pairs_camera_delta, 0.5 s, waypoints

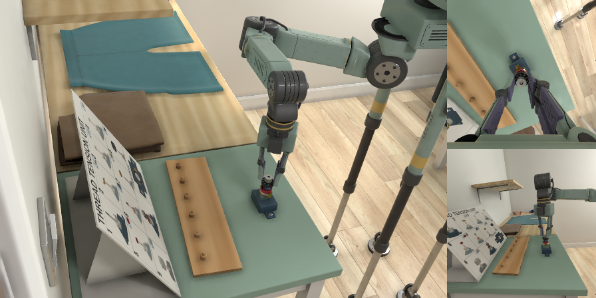R 111 59 1183, -9 77 63, 98 19 -10, 26. Camera 885, 9 -77 -63

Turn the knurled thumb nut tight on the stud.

position x=-1 y=+0 z=+0 rotation rx=+0.1 ry=-2.3 rz=-2.1 grip=-14
